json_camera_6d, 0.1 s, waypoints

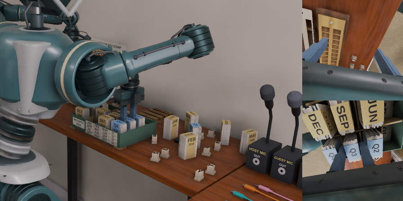R -82 73 1408, -5 95 30, 67 -19 72, 32. L -340 -140 1670, -7 95 30, -67 18 -72, 110. Base. Camera 1377, 5 -95 -30
{"right": {"position": [-0.082, 0.073, 1.408], "rotation": [-0.741, -0.243, 0.626, 0.670, -0.190, 0.718], "gripper": 0.032}, "left": {"position": [-0.340, -0.140, 1.670], "rotation": [0.741, 0.251, -0.623, -0.668, 0.180, -0.722], "gripper": 0.110}, "base": [0.000, 0.000, 0.000]}

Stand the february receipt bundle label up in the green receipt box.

{"right": {"position": [-0.081, 0.068, 1.406], "rotation": [-0.745, -0.238, 0.623, 0.665, -0.190, 0.723], "gripper": 0.032}, "left": {"position": [-0.340, -0.140, 1.670], "rotation": [0.743, 0.250, -0.621, -0.667, 0.190, -0.721], "gripper": 0.110}, "base": [-0.001, 0.000, 0.000]}
